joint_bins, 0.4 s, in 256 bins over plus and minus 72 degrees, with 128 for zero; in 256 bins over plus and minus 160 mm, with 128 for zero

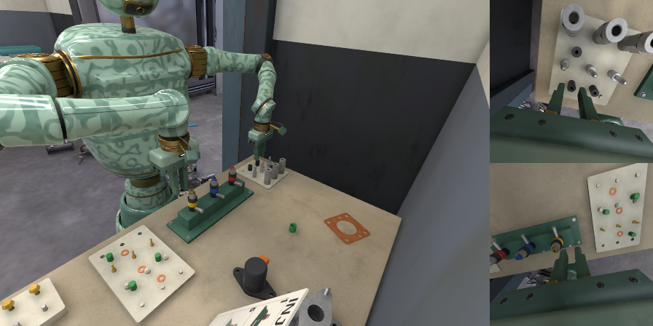R joints 101 35 -97 117 -122 101 -129, 415 -115 155, 0 0 -100, 0 -100 0, 15. L joints 94 71 -111 126 97 -84 83, 369 315 54, 1 0 -100, 1 -100 0, 27. Torso joints 306. Base. Camera 843 -406 543, -52 68 -52, 77 63 6

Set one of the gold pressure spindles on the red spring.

117 150 120 134 118 117 119 34 128 128 128 128 128 128 128 62 127 128 128 128
